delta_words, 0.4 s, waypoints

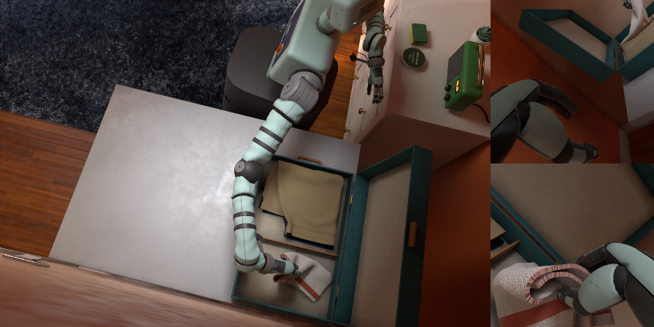R 241 1357 79, 37 92 -11, 89 -38 -24, 4, tips 14 34 102, 19 49 105, 5 51 105. L 587 1350 733, 7 88 -47, -15 47 87, 45, tips 13 -10 104, 18 -68 105, 3 -68 105. Base. Camera 1495, 6 95 31, 100 -7 0

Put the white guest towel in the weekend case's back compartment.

R left 53 down 57 away 16 tipaway 1 tipleft 2 close 4t503524487i497481491m500489495 L right 0 close 1t500500500i500499500m500499500 B500500500
